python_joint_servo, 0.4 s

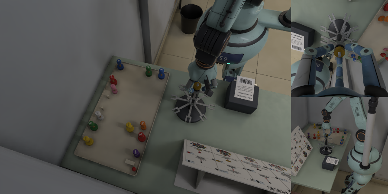R joints 14 14 126 2 36 81, 362 -93 995, -1 0 -100, -12 -99 0, 34, tips 0 -25 146, 22 13 147, -22 13 147. Torso joints 313. Base. Camera 775 -110 1677, -41 -20 -89, -32 94 -7
arm.servo_j([0.249, 0.237, 2.198, 0.032, 0.633, 1.412])
arm.gripper.move(0.034)
arm.move_thumb(0.000, -0.025, 0.146)
arm.move_index(0.022, 0.013, 0.147)
arm.move_middle(-0.022, 0.013, 0.147)
torso.move(0.313)
base.move(0.000, 0.000, 0.000)

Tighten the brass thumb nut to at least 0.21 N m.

arm.servo_j([0.247, 0.235, 2.201, 0.031, 0.627, 0.546])
arm.gripper.move(0.035)
arm.move_middle(-0.021, 0.013, 0.147)
